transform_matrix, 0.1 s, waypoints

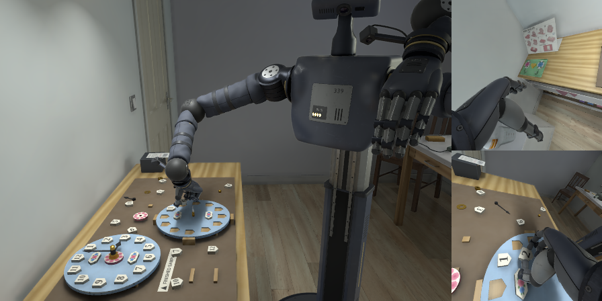R 355 -429 64, 6 -29 -96, -98 -18 -1, 13, tips 17 27 106, 17 66 108, 6 45 63, -10 42 56, -22 42 51. L 476 268 456, 0 0 -100, -100 0 0, 96, tips 15 12 123, 21 -106 124, 4 -106 125, -13 -107 122, -28 -104 102. Base. Camera 1042 403 607, -71 -64 -30, -66 75 -2
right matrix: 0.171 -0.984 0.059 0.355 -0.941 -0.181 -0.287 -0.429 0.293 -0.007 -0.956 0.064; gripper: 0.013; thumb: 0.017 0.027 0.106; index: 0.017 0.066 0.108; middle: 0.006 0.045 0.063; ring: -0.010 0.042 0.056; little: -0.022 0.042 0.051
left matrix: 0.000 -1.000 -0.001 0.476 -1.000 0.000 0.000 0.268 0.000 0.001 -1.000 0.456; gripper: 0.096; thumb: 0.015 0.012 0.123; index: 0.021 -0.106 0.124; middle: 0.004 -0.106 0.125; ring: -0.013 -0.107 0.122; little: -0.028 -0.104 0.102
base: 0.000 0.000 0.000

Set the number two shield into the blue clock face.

right matrix: 0.567 -0.804 0.177 0.330 -0.769 -0.594 -0.236 -0.459 0.295 -0.003 -0.955 0.047; gripper: 0.000; thumb: 0.017 0.031 0.104; index: 0.018 0.060 0.105; middle: 0.006 0.044 0.063; ring: -0.010 0.041 0.057; little: -0.021 0.041 0.051
left matrix: 0.000 -1.000 0.000 0.475 -1.000 0.000 0.000 0.268 0.000 0.000 -1.000 0.456
